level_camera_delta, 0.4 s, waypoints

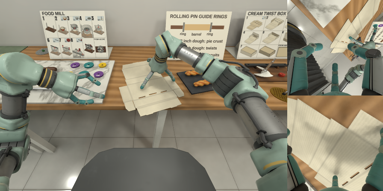R 63 437 556, -11 95 30, 31 32 -90, 142, tips 0 -109 127, 95 55 129, -95 55 129. L -193 355 343, 64 71 30, -4 -36 93, 74, tips 0 45 146, 39 -23 146, -39 -23 147. Base. Head 0 46. Camera 463, 0 73 68, 100 0 0

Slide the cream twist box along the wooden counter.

R501517500498500499500t500500500i501500499m499500499 L500500500500500500501t500500500i500500500m500500500 B500500500 E500500
